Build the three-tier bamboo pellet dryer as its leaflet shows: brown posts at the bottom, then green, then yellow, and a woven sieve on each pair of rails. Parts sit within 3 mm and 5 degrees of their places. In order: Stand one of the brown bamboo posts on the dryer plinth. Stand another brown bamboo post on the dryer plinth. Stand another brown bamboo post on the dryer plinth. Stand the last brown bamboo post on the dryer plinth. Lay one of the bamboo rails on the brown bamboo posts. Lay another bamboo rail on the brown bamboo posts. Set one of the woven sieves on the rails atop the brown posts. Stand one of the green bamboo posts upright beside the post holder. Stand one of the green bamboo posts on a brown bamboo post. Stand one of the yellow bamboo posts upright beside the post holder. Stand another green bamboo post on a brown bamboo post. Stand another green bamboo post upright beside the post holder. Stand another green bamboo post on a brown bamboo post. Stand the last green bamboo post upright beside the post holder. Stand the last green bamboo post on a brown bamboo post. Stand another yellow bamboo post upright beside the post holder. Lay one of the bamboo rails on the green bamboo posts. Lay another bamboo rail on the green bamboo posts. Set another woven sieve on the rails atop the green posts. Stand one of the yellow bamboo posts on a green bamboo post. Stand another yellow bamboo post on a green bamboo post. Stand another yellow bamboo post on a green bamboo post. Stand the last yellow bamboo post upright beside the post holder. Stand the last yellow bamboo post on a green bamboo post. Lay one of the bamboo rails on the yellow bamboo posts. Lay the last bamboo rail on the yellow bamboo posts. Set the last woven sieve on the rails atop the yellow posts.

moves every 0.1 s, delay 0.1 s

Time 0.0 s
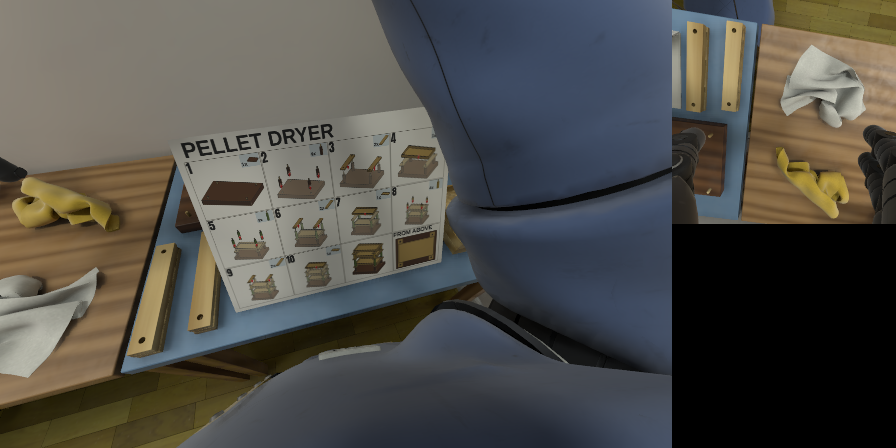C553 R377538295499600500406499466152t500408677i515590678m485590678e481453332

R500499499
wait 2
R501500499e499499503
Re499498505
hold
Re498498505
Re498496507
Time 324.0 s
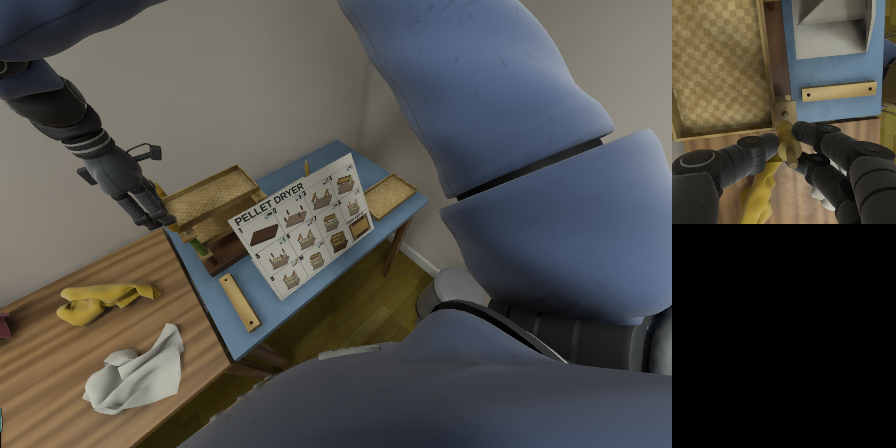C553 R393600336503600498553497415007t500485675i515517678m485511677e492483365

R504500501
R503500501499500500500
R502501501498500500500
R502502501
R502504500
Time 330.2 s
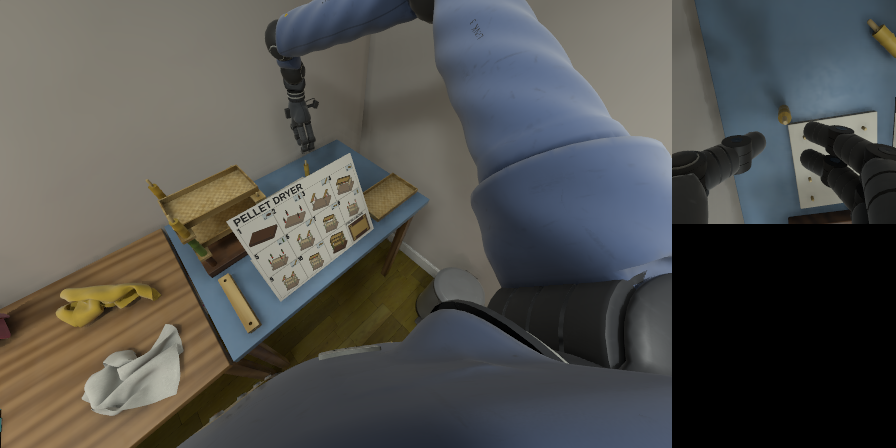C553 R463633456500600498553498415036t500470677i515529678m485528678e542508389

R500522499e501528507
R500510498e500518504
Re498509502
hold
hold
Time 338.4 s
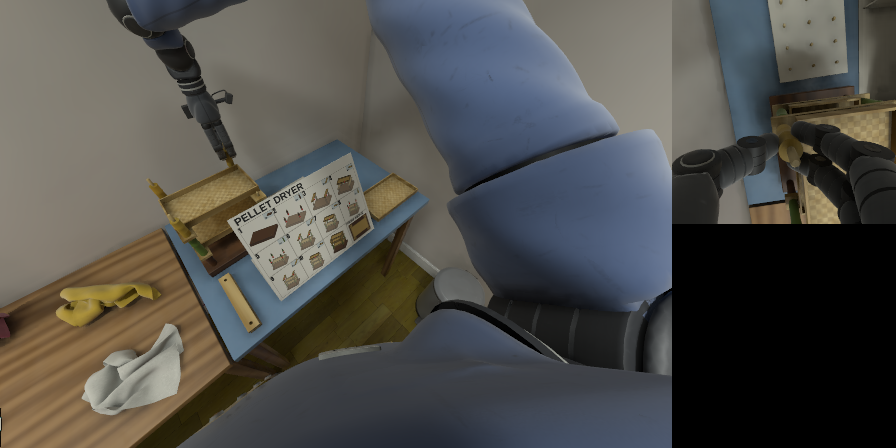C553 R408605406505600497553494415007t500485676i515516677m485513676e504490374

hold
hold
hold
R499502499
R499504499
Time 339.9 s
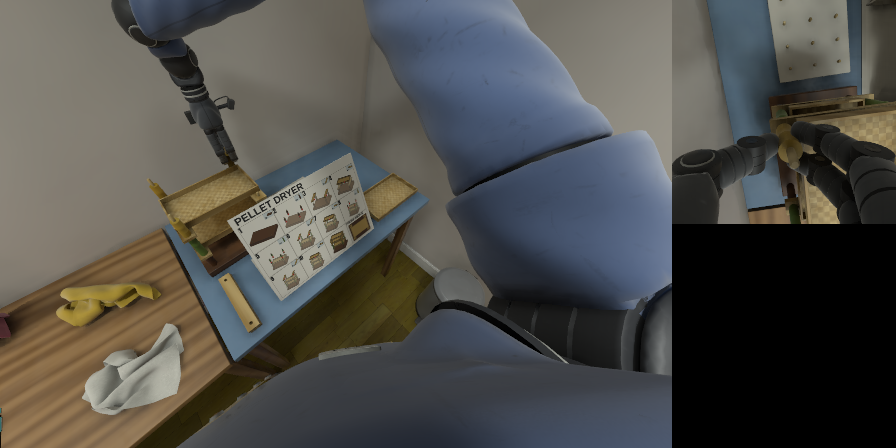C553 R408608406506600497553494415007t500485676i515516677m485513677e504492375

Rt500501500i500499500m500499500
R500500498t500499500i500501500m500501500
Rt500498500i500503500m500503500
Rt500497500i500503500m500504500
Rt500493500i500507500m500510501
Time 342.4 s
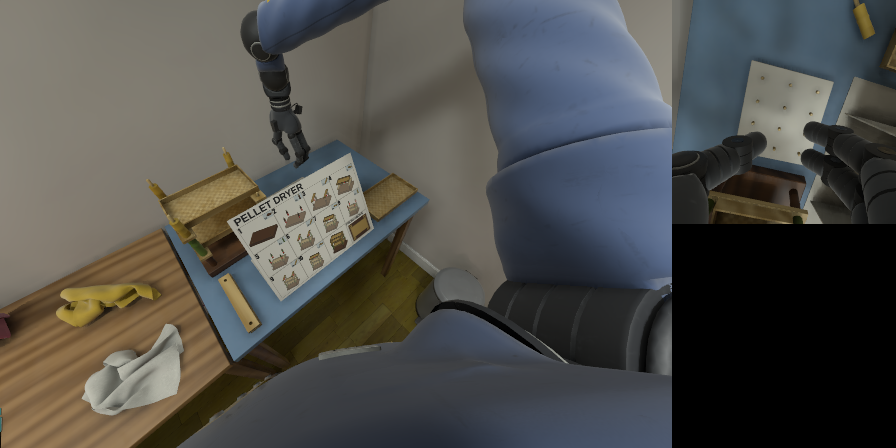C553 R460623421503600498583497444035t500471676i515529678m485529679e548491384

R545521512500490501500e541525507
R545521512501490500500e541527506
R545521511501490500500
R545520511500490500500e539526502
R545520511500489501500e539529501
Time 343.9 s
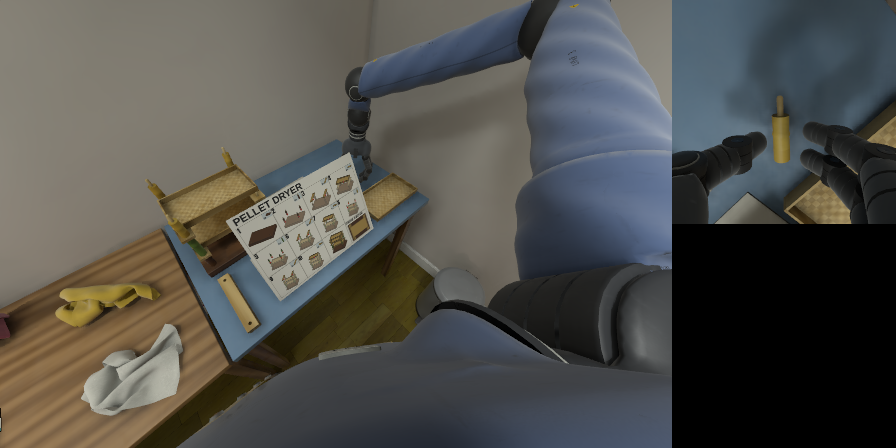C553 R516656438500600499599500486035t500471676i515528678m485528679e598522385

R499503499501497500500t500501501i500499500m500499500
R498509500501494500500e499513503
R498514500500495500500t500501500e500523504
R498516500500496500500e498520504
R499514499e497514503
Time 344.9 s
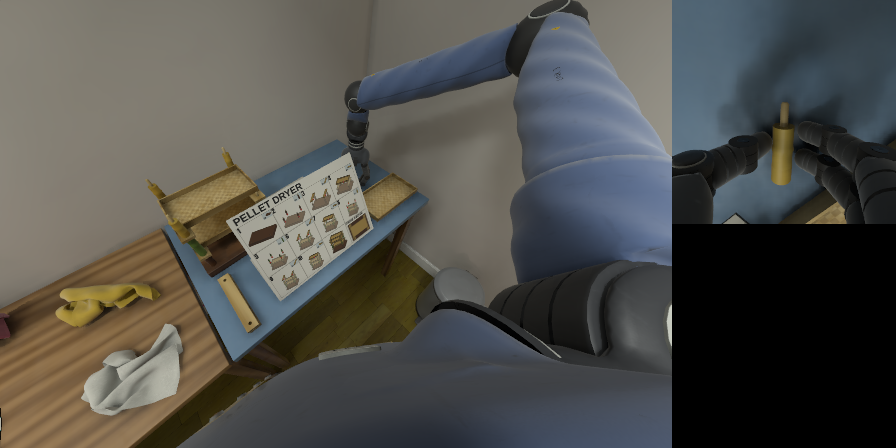C553 R516666439500600500600500494023t500477677i515522678m485522678e597530387

Rt500505500i500494500m500494500
Rt500502499i500498499m500498499
Rt500506498i500496498m500496498
Rt500509496i500494497m500493497
Rt500511496i500493497m500492497
R500499499
R500498499i500493498
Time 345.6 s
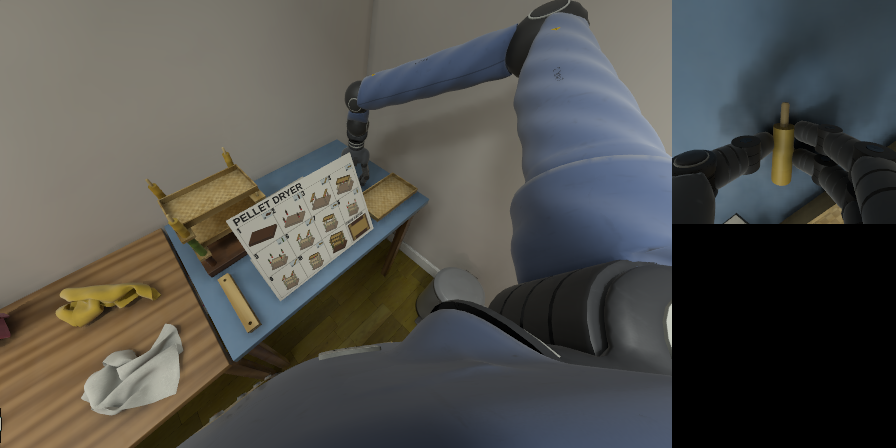C553 R516666439500600500600500494017t500479676i515519678m485519678e597530387

R499496499
R499494498
R499491499
R499487500
R497482502500502500500
R495480504500504500500
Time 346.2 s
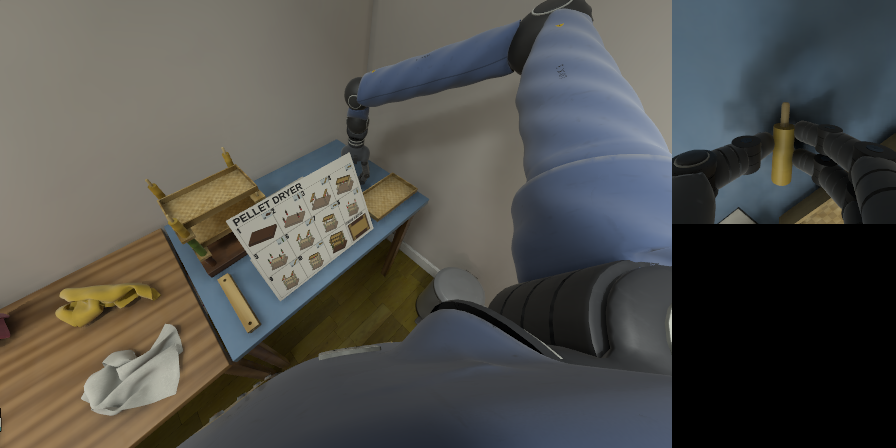C553 R515662439500600500600500494017t500479676i515519678m485519678e598528386

R495485505499507500500
R496491504499512501500
R496495503499516501500
R495496502499518501500
R494496502498518501500
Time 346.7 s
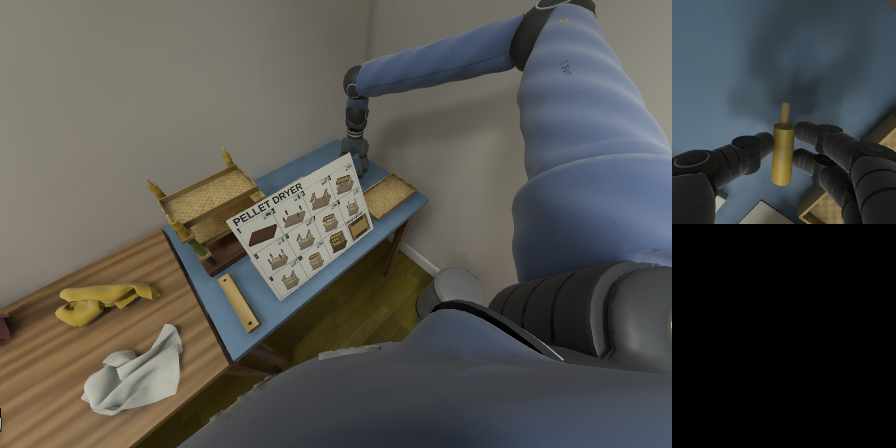C553 R513656441499600499597501476017t500479676i515519678m485519678e597527386

R496497502498518501500
R495496503499519501500
R495496503499519501500e497506502
R495496503498519501500e497506502
R495497503498519501500e497507502
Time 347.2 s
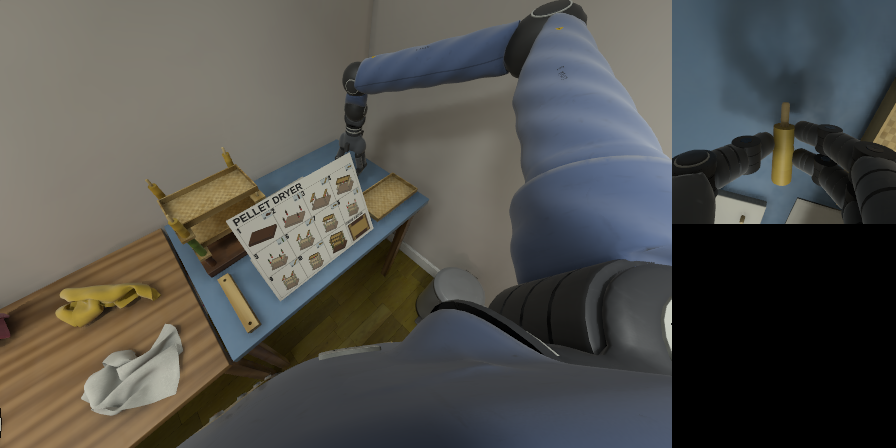C553 R511655443496600497583502444017t500479676i515519678m485519678e597531387

R495497502498519501500
R495496502498518501500
R496496503498518501500
R496497503497519500500
R495497502497519500500
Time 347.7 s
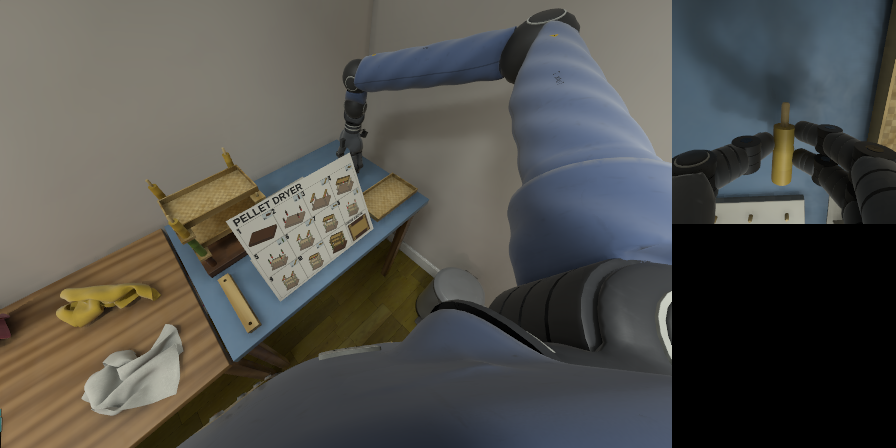C553 R508654445492600494558500418017t500479676i515519678m485519678e597534387

R494496502497518500500
R495496503497519501500
R495496503497519500500
R496497502497518500500
R495496503497518500500e495505502
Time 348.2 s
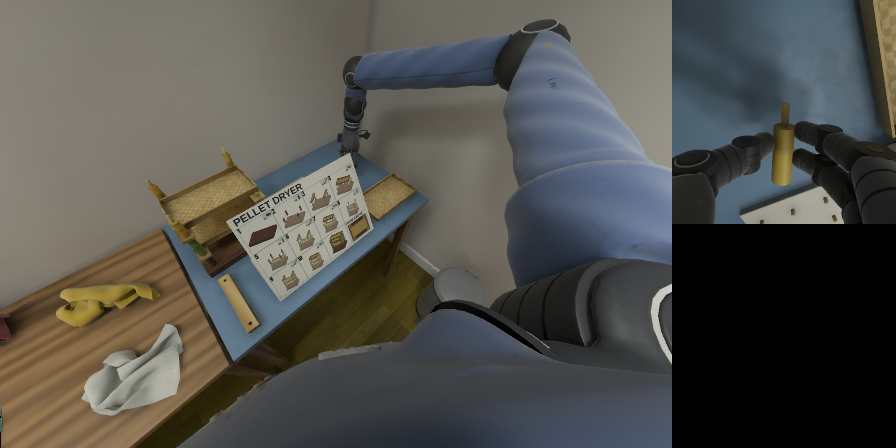C553 R506653447489599491525494403017t500479676i515519678m485519678e596537388

R495496502497518500500e494503502
R494496502497518500500e495506502
R495496503497519500500
R495496503496519500500
R496498501495518501500e495500501
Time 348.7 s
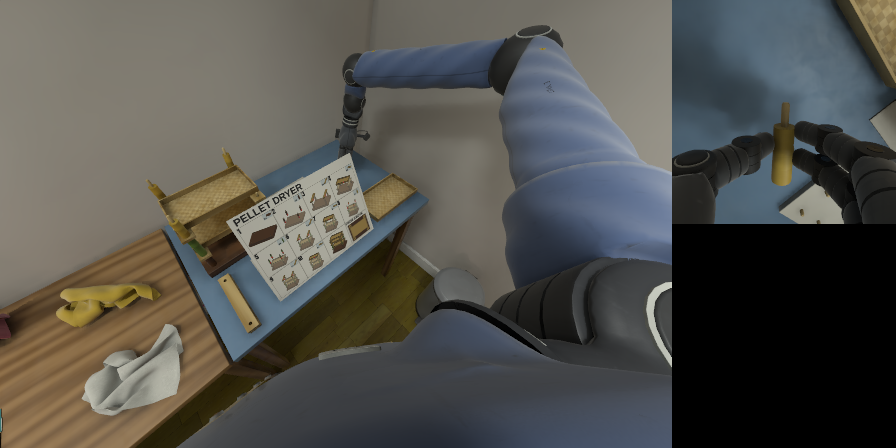C553 R503652449486598490490488401017t500479676i515519678m485519678e595540388

R495497501495518501500e495496502
R496496501494518501500e498503502
R496496501494518502500e499507501
R497500498493517502500e500515500
R496497499492517503500
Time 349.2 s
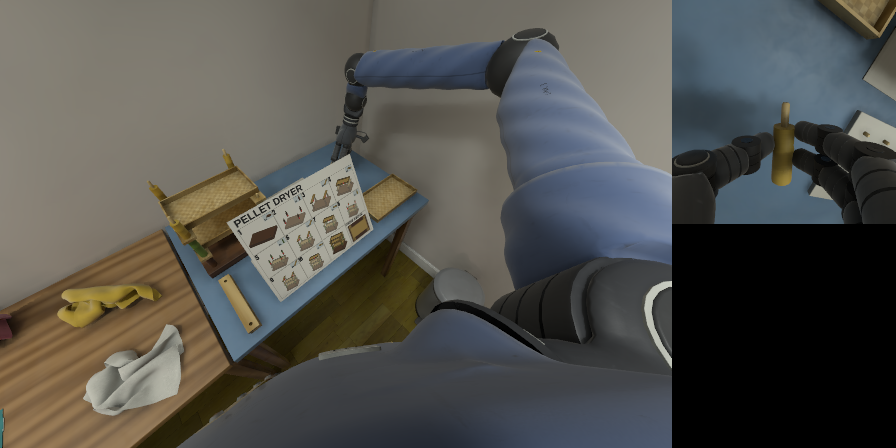C553 R501653450479597485458477412017t500479676i515519678m485519678e594541389

R496497499491517503500
R496498499491516503500
R496499498490515504500
R497499497490515504500
R498499497489515504500
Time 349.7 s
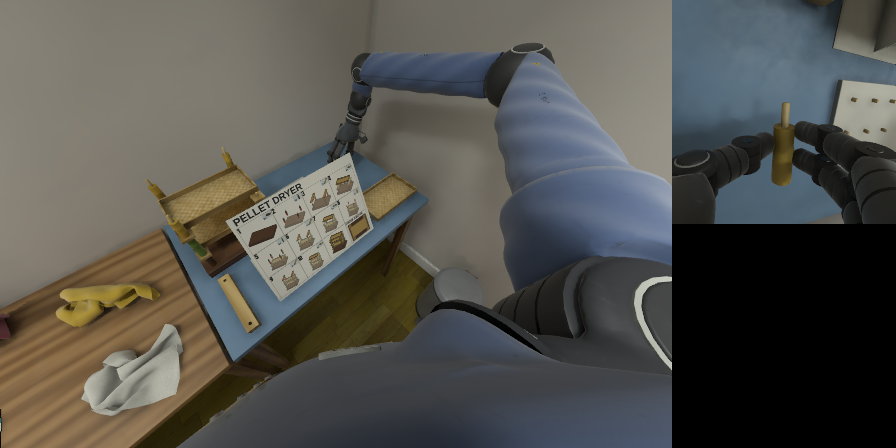C553 R499651450470593478437463432017t500479676i515519678m485519678e596547388

R497498496488515504500
R496499496488514504500e499514501
R496500496487513504500e497507501
R497500497487513504500e497505500
R497499497487513503500
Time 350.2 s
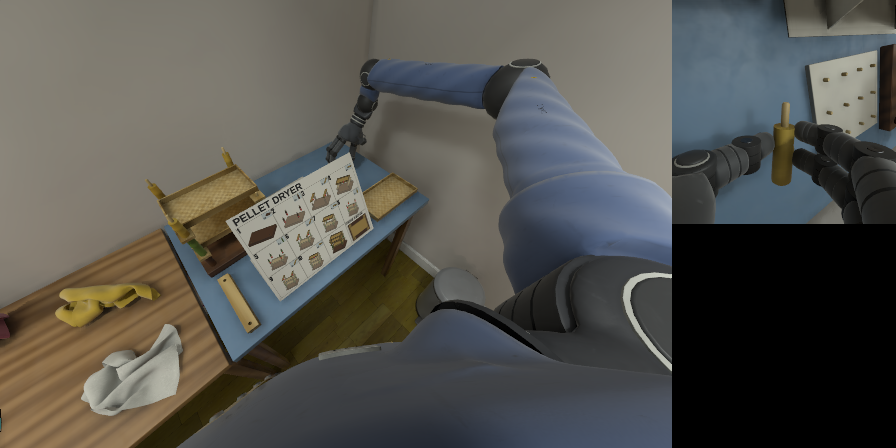C553 R497650449455583467424445465017t500479676i515519678m485519678e598552387

R497498496486513502500
R497500495485512502500
R496499496485512502500e493514500
R496499497485512502500e493508502
R497500496485511502500e492510503
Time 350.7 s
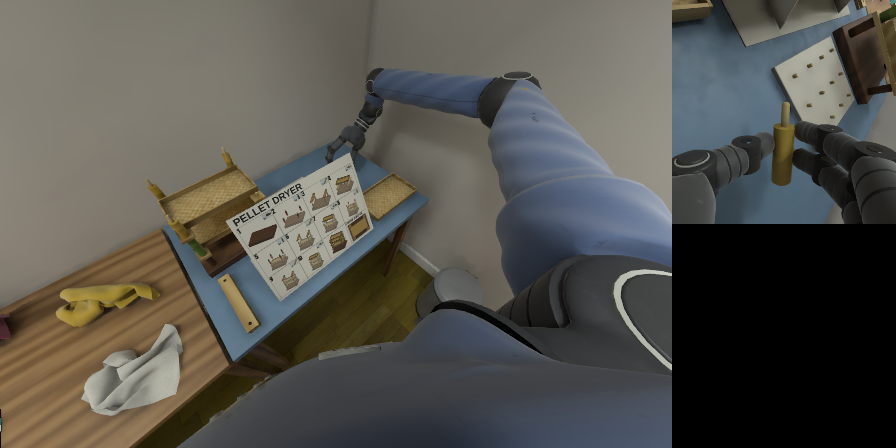C553 R495651447443571459422437500017t500479676i515519678m485519678e597559387

R497500496485510502500e490513502
R496500496484510501500e488512502
R496499496483510501500e488509503
R497500496483509501500e487509503
R497500496483509501500e488510503
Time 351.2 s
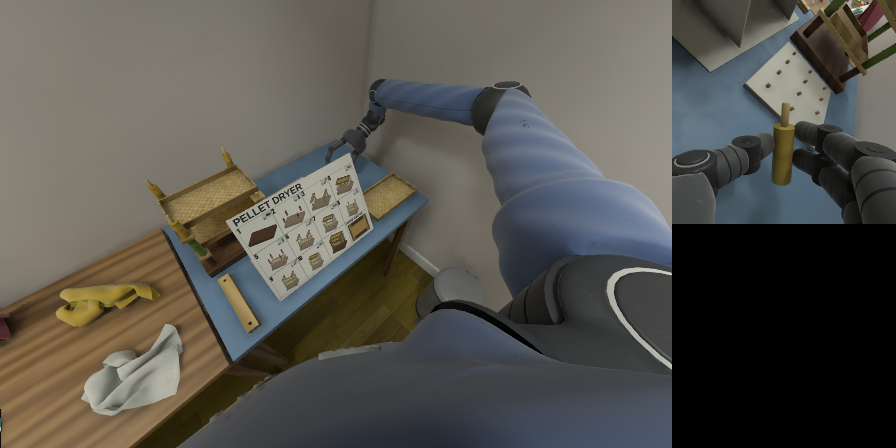C553 R493651446434558453426440530017t500480676i515519678m485519678e595564387

R496499496483508500500e485509503
R496499495483507500500e483509504
R496500495482507500500e484509503
R496500496482507500500e484510503
R496500495482506500500
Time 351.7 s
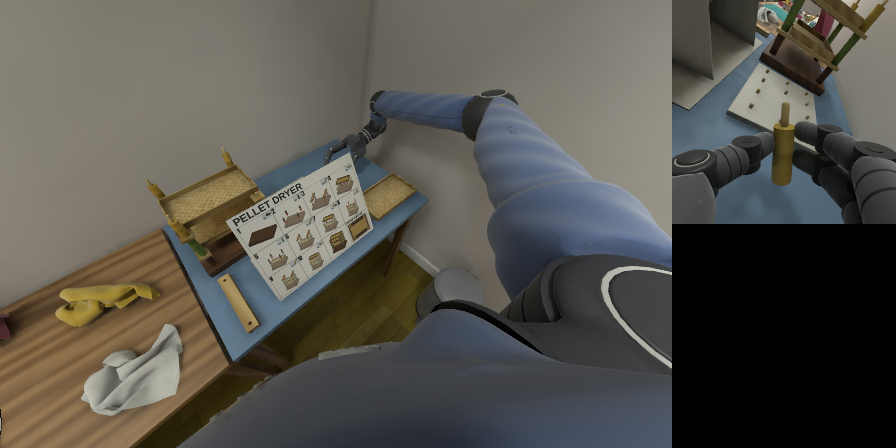C553 R492651444425540447434457561017t500480676i515519678m485519678e591568388

R496500495482505500500e480510503
R496500495482504500500e482508502
R496499495481504500500e480509503
R495500495482504499500
R495501495483503499500
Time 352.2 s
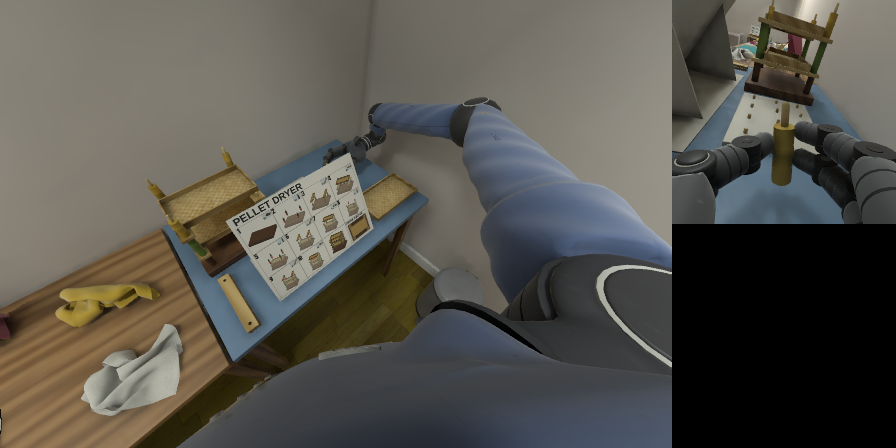C553 R490651443420521444440482578017t500480676i515519678m485519678e585573389

R497506495487502500500
R497510496491501500500
R499514497495500500500
R499514498
R499509498
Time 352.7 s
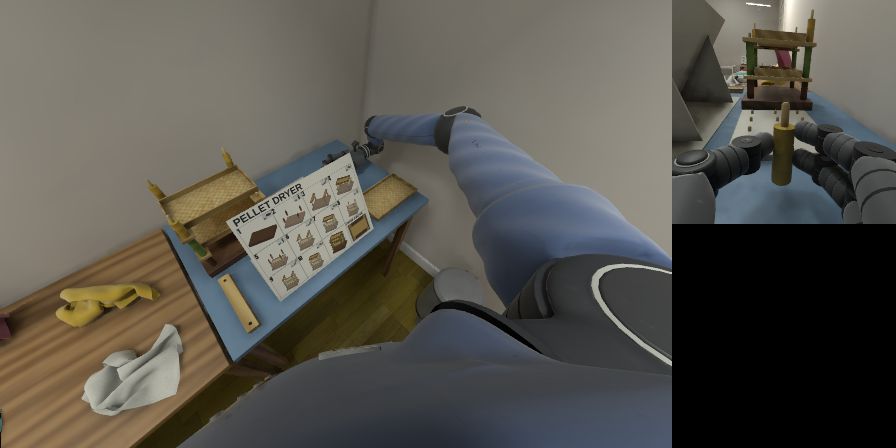C553 R489656442419510443442500582017t500480676i515519678m485519678e577579389

hold
Ri500492497
hold
hold
R499500498
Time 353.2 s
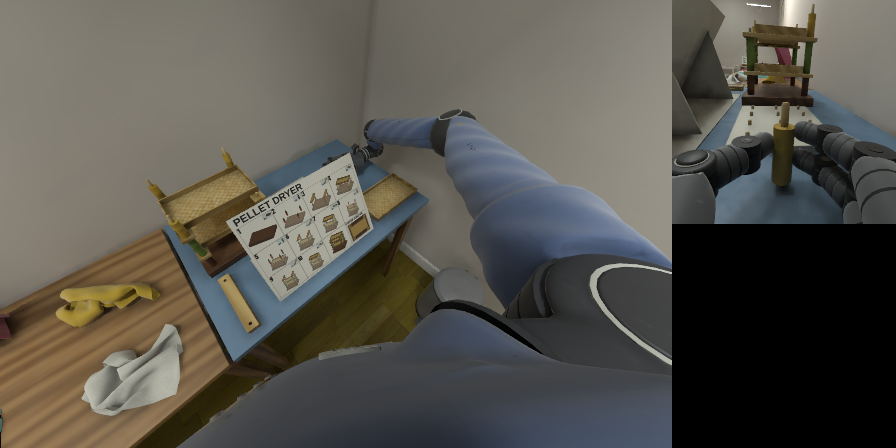C553 R489659442419510443442500582017t500480676i515519678m485519678e575580389

R499502498500501501500
R499503498
R500503498
R499503498500500500500
R499503498
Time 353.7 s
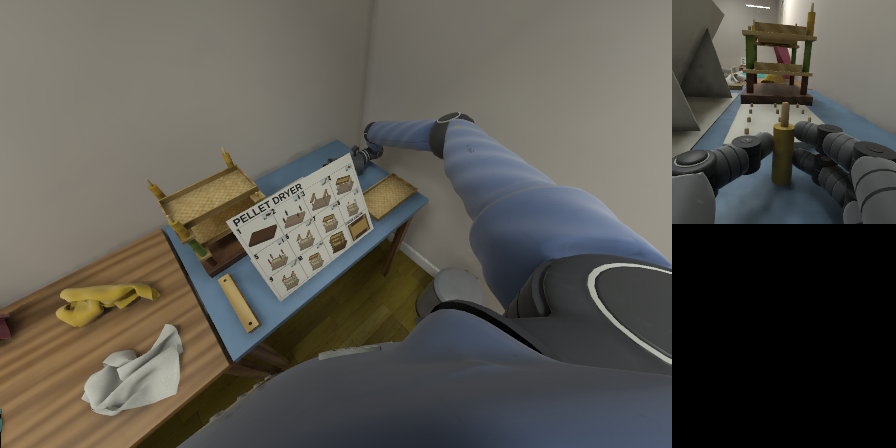C553 R489661442418509443443500582017t500480676i515519678m485519678e575582389

R500498498
hold
R499497498
hold
hold
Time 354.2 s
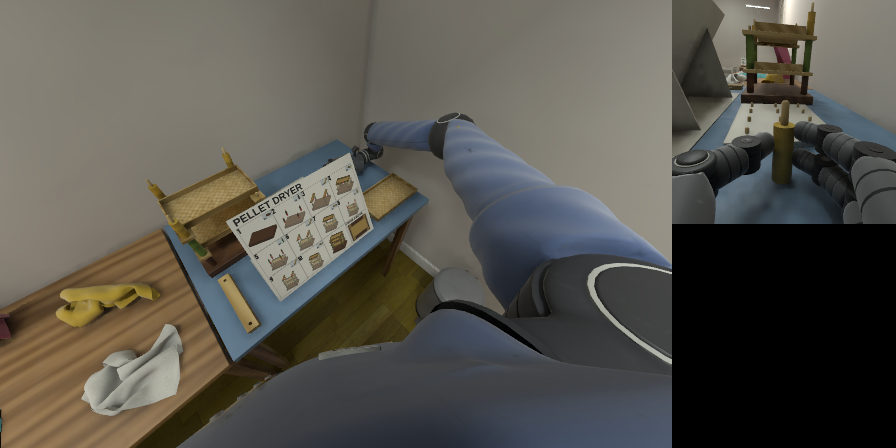C553 R489661442418509443443500582017t500480676i515518678m485519678e575582389

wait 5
Rt500507497i500494498m500494498
Rt500503499i500498499m500498499
Rt500499500i500501500m500501500
Rt500498500i500502500m500502500
Rt500497500i500503500m500503500
Rt500497500i500503500m500503500
Ri500503500m500503500
hold
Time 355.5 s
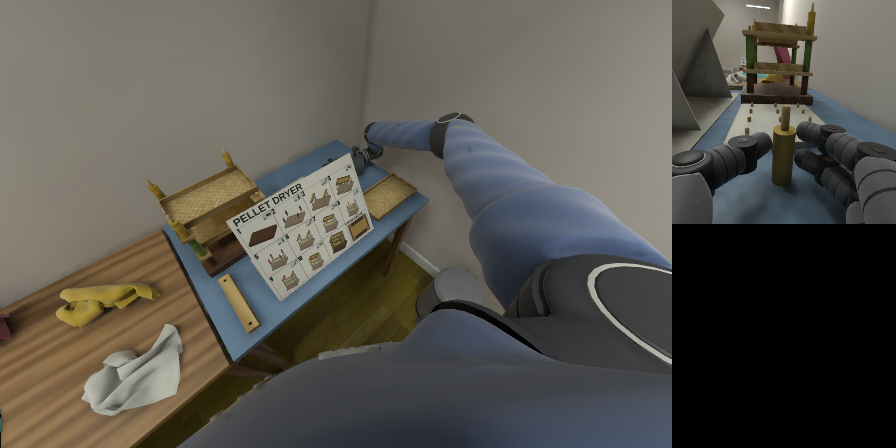C553 R489661442418509443443500582024t500476677i515522678m485522678e575582389

Rt500497500i500504500m500503500
R499497498t500493500i500508500m500507500
Rt500497500i500503500m500503500
R499495498502500499500t500493500i500507500m500507500
R500494498504499497500
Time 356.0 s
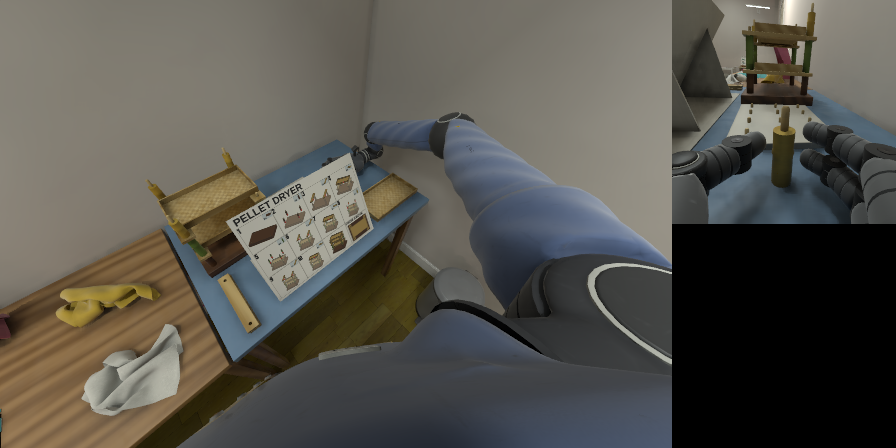C553 R489660442418509443443500582035t500470677i515528678m485528678e575582389

R500493498508499495500t500496500
R499495498512499494500
R499495497515498492500e521489497
R499494497516498490500e527489496
R500493497516498490500e525487496
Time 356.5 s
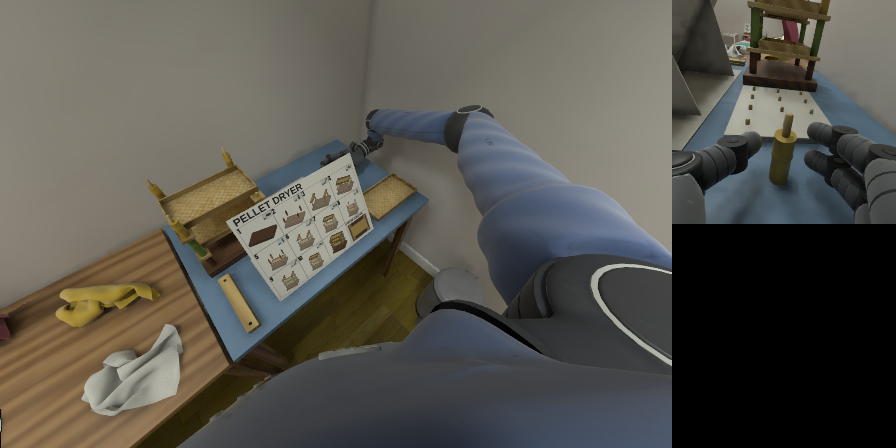C553 R489659442422529445440490580044t500466677i515532678m485532678e584577388

R499493497517497490500e520485497
R498494498517496490500e515481499
R499494498516495490500e509480500
R499494497516495489500
R499494497516495489500
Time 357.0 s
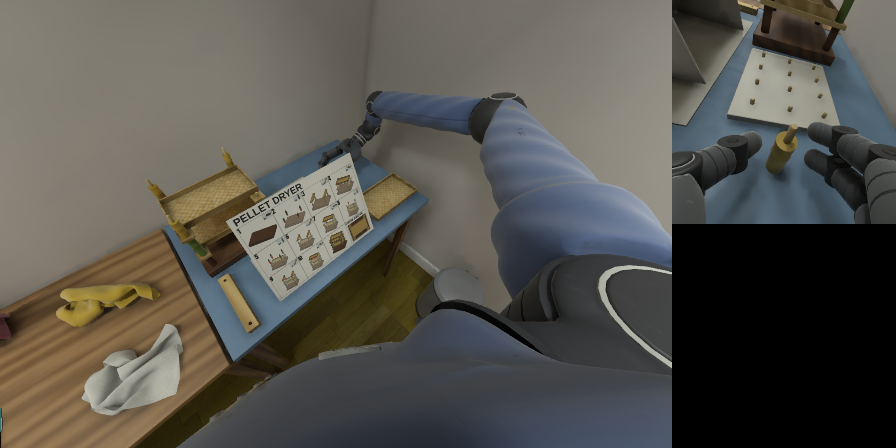C553 R488657441433558453432478570044t500466677i515533678m485532678e596569386

R499495497515494489500
R498494497515494489500
R498494498515494488500
R499495497514493488500
R498495497513492488500
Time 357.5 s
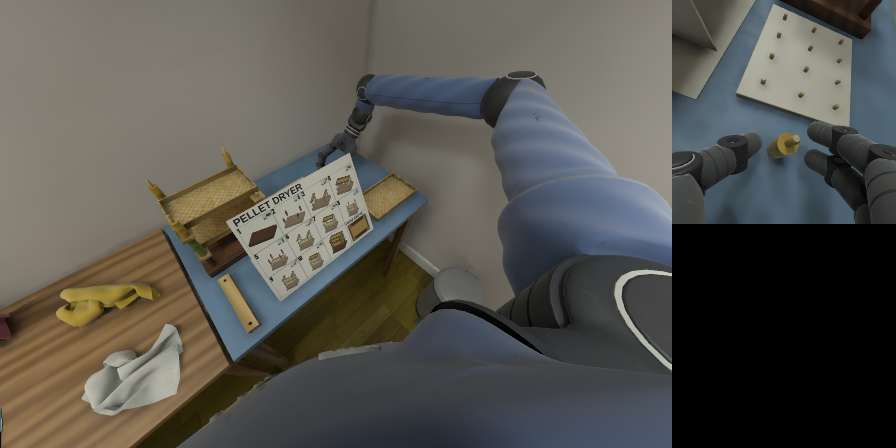C553 R488656441452581467420476555044t500466677i515533678m485532678e599558387

R497495497513493488500t500501500i500499500m500499500
R497495497513493487500e484479507
R498496497513492487500e482478507
R498495498512491487500
R498495497512492487500
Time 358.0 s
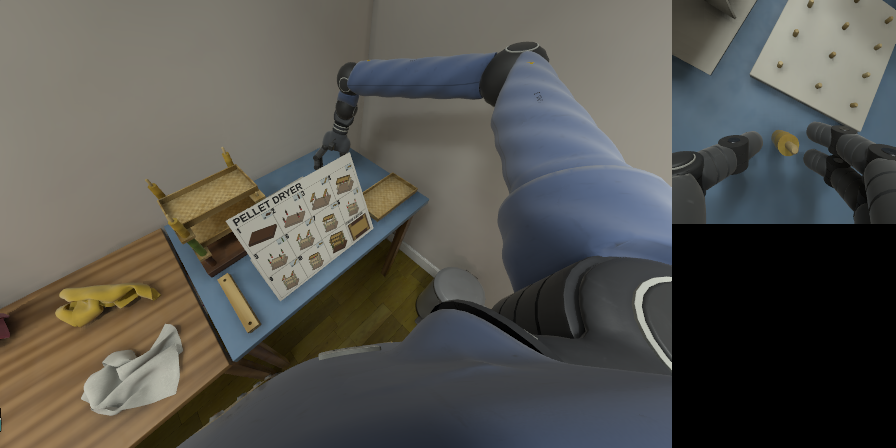C553 R488654441475595483409483538042t500467677i515532678m485532678e593546389

R498496497511492486500
R498497497510492487500e469480507
R498497498507494490500e473477505
R498497498505496493500
R499497498503498496500e487492502
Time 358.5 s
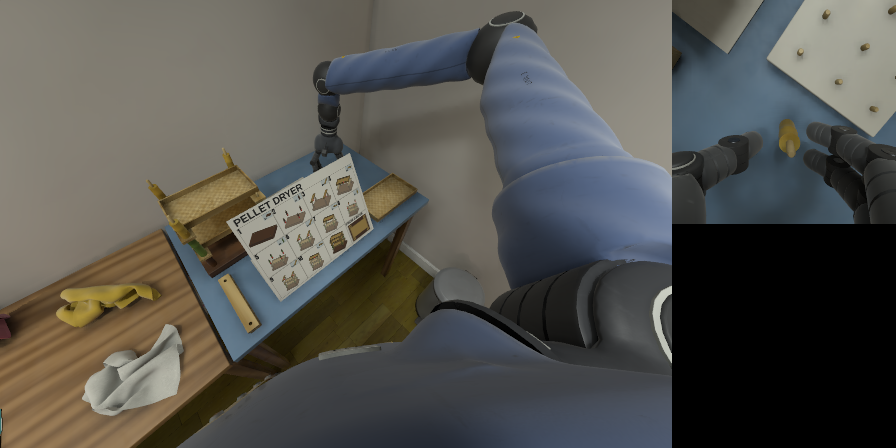C553 R488654441497600498403498524042t500467677i515532678m485532678e582535392

R500497499
hold
hold
hold
hold
R498502498500500499500t500502500i500499500m500498500
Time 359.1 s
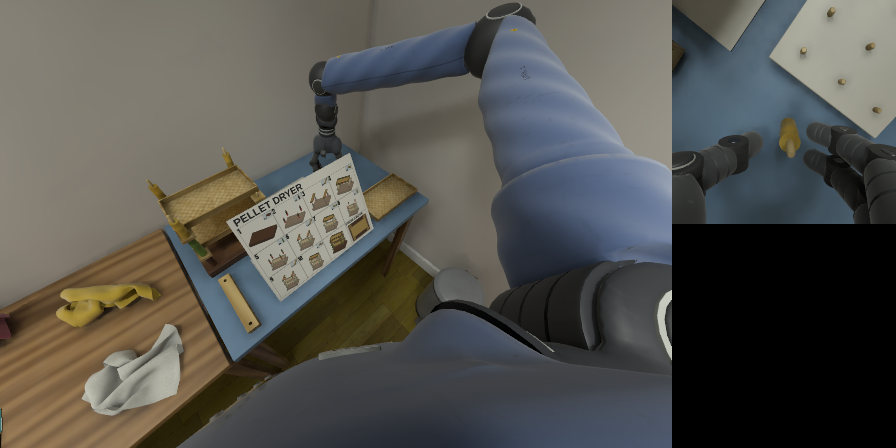C553 R488654440499600500403499523042t500467677i515532678m485532678e579532392

R498506497t500506499i500496499m500495499
R498508497t500502500i500498500m500498500
R499506499t500507498i500494499m500494499
R500503499t500504500i500496500m500496500
Ri500496500m500495500
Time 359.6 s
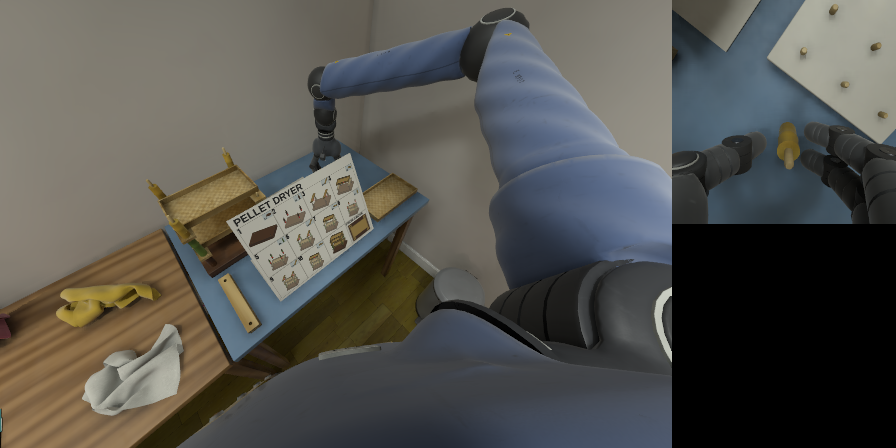C553 R488657440500600500403500523035t500471676i515529678m485528678e577534392

Rt500502501i500496500m500496500
R499498499t500503501i500496501m500496501
Rt500504500m500496500
Rt500505500i500496500m500495500
Rt500505500i500495500m500494500
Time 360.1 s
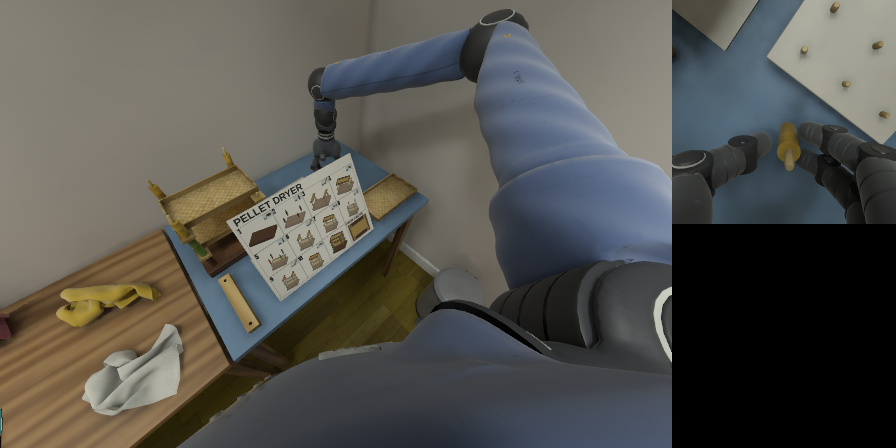C553 R488658440500600500403500523023t500477677i515523678m485522678e577534393

Rt500505500i500494500m500495500
Rt500505500i500495500m500495500
Rt500502500i500495500m500494500
Rt500504499i500496499m500497499
Rt500512495i500491496m500492496
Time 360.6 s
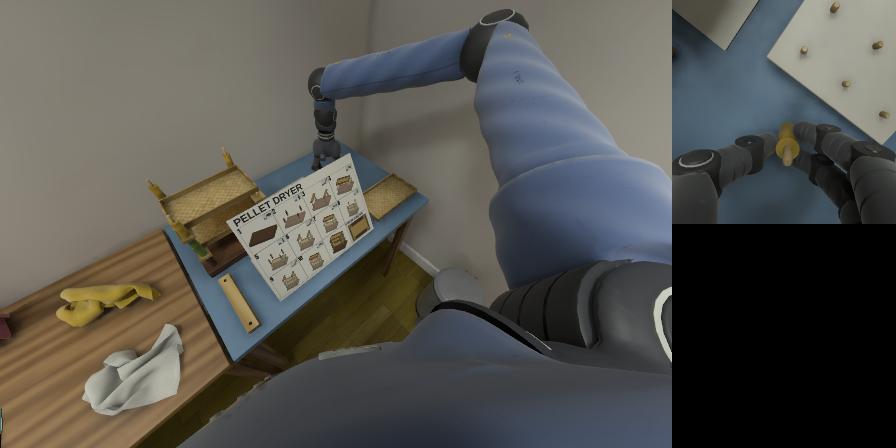C553 R488658440500600500403500523012t500482677i515518679m485516679e577534392

Rt500520491i500486494m500487494
Rt500521490i500484493m500485493
Ri500483493
hold
Ri500482493
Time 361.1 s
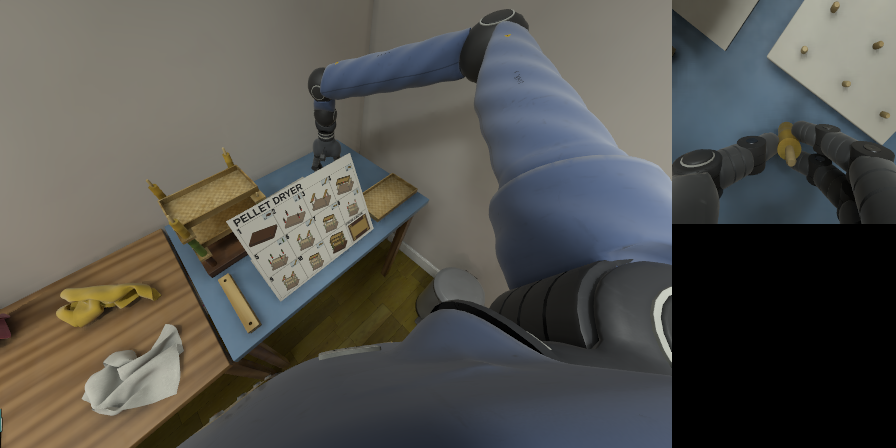C553 R488658440500600500403500523008t500485676i515517678m485513677e577534392

R499491499m500487495
R498484498500499500500
R494480493500496500500e498488499
R489479486500493500500e491479499
R482474477499489499500e486470498
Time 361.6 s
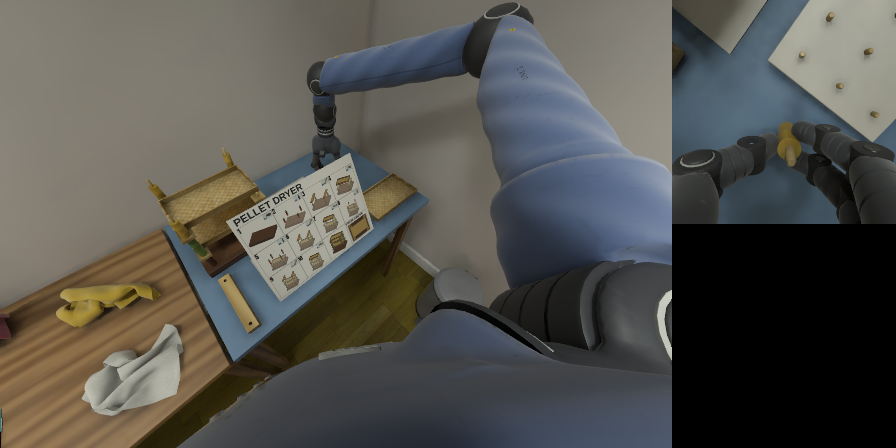C553 R487653439500600500402500520007t500485676i515517678m485513677e578531392

R476468471499485499500e484471498
R472465467499482500500e485476498
R471466466499482500500
R471467466499482499500
R470467465498481499500e476470495
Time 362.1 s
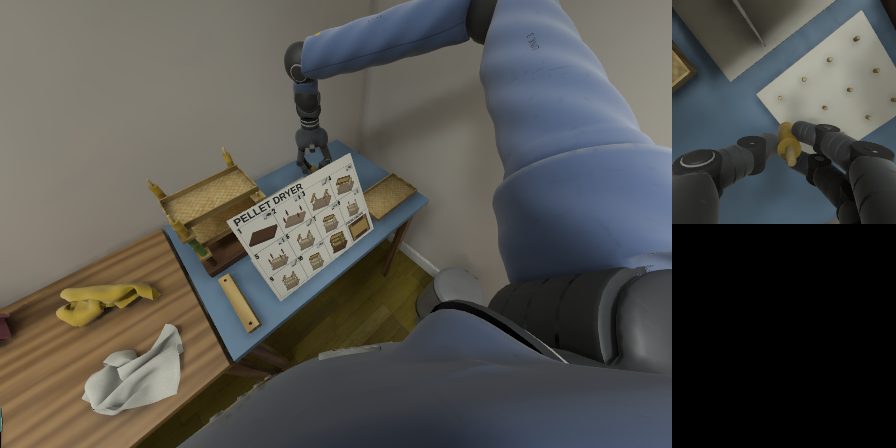C553 R475636424501600500400501492007t500485676i515517678m485513677e571515391

R470466465498481500500e474462492
R470466465498481500500e476467492
R471466465498481500500e477474493
R470467465498482500500e478478493
R470467466498482500500e477479492
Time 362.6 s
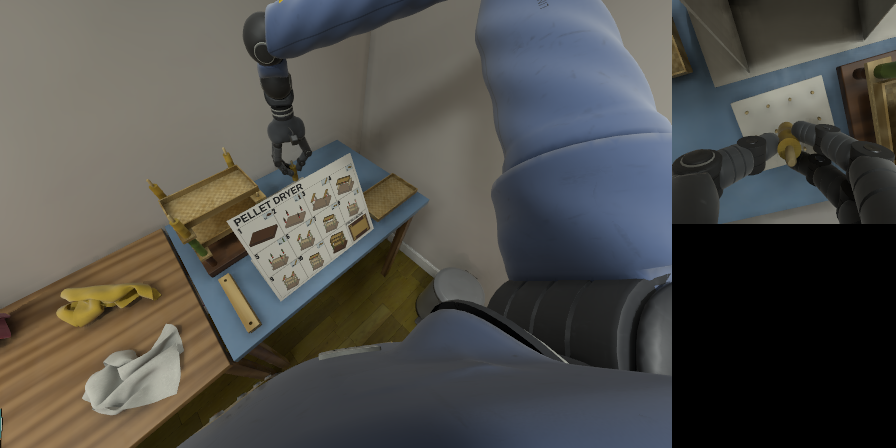C553 R461621407502600498408501461007t500485676i515517678m485512677e558498387

R470467465498481500500e477478491
R470468465498481500500
R470469465498481501500
R472473467498482501500
R474477469499484500500
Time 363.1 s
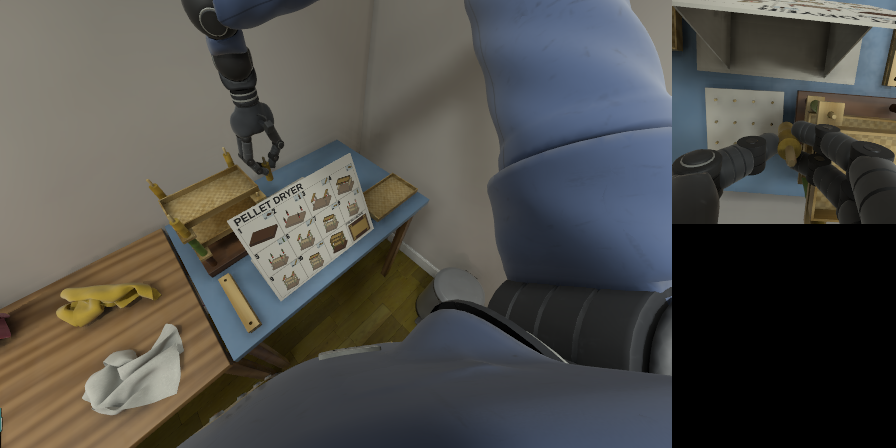C553 R443602387502600497430499429007t500485676i515517678m485512677e546485381

R479486476499488500500e480489493
R486496484499492500500
R493506492499496500500
R498512497
R500509499
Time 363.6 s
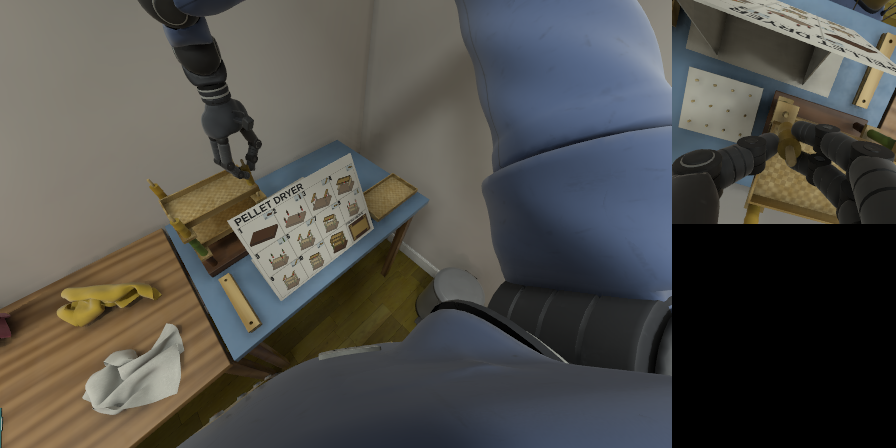C553 R434597376503600496446498416007t500485676i515517678m485512677e537481378

R500502499500500501500
Ri500481492m500488496
hold
hold
R501500498
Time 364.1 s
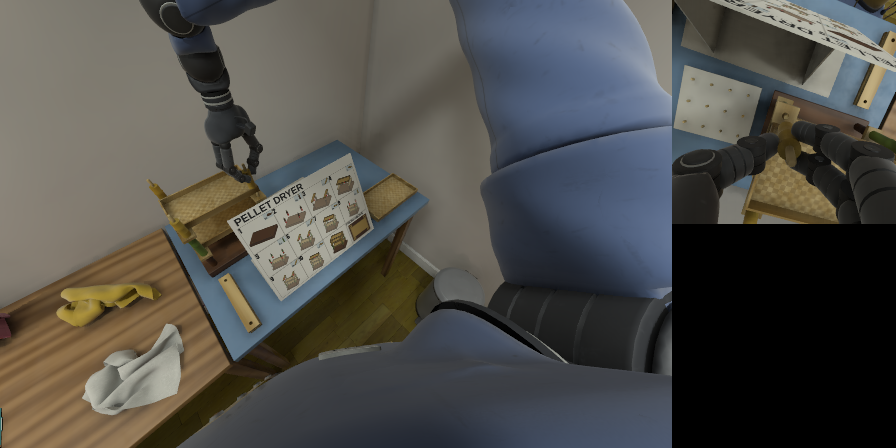C553 R434600376502600495446497416007t500485676i515517678m485512677e537483379

R503500496
R504500496499500500500
R504500496
R503501496
R502502496
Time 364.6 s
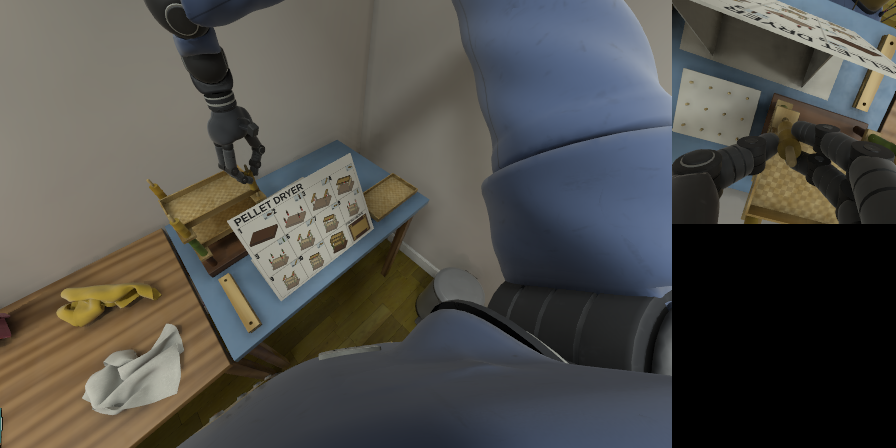C553 R436600375502600494446496416007t500485676i515517678m485512677e539483380

R501504497
R500504498
R500504499
R500504499
R499505499
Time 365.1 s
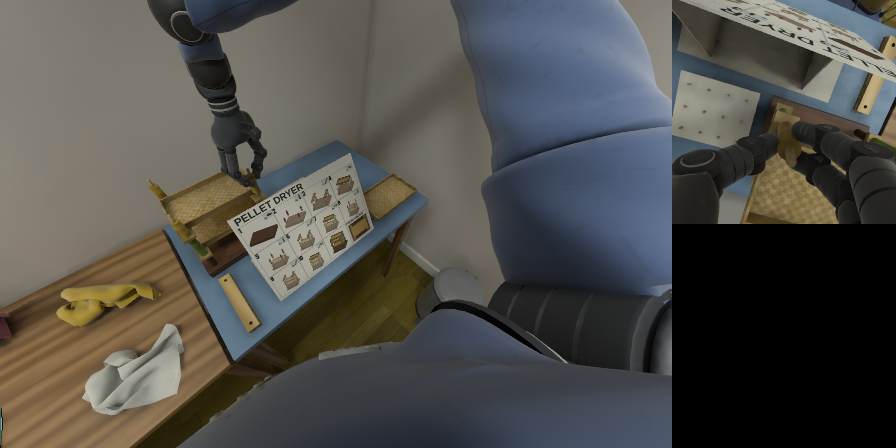C553 R437603374502600494446496416007t500485676i515517678m485512677e539485380

R499504498
R499504498
R500504499
R500504499
R500504498
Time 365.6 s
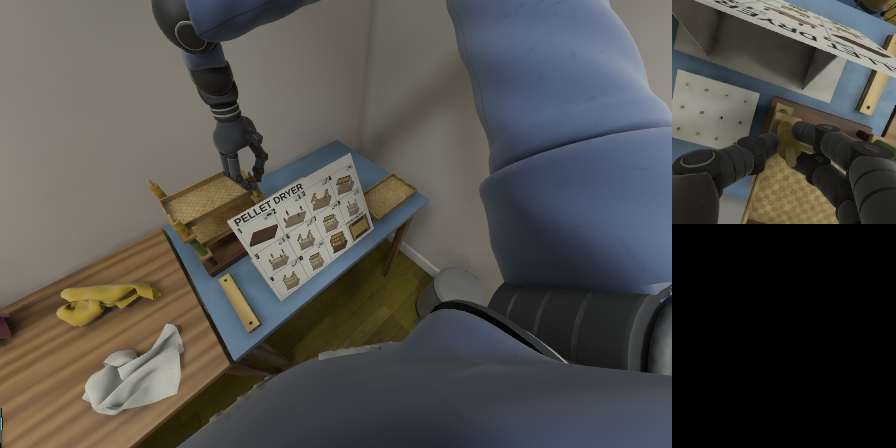C553 R437606374502600494446496416007t500485676i515517678m485512677e539487381

R500505498
R499504499e500503501
R499502499e500502501
Re500502501
hold
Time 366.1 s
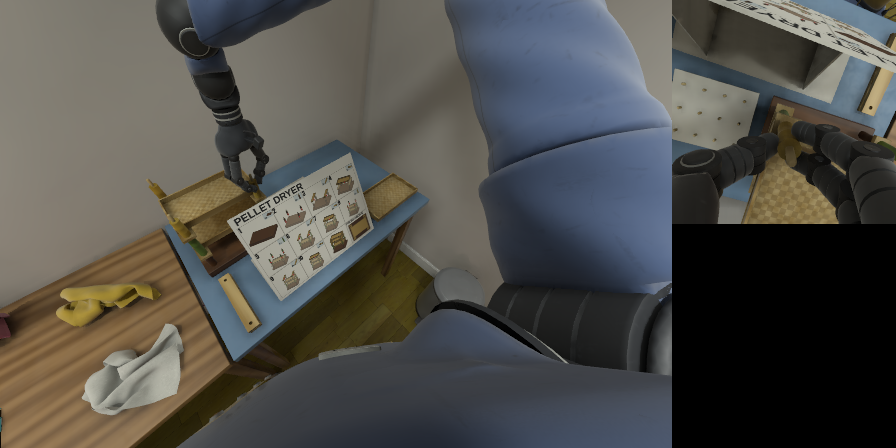C553 R437608374502600494446496416007t500485676i515517678m485512677e538487382

hold
Rt500514494i500485494m500491497
R500499498t500505498i500495498m500497499
Rt500499500i500501500m500501500
Rt500498500i500502500m500502500
Rt500497500i500503500m500504500
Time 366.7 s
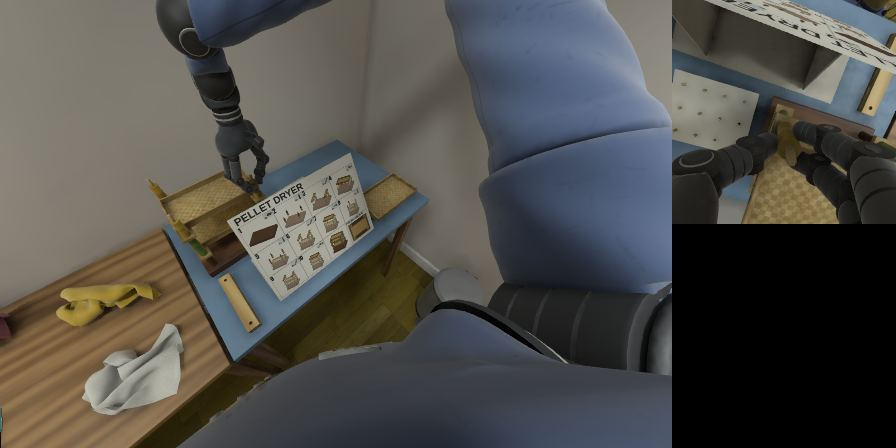C553 R437608374502600494446496416010t500483676i515518678m485513678e539487382

Rt500496500i500504500m500505500
R499499499t500487500i500511499m500516500
Rm500516500
Rt500492501i500506500m500510501
hold
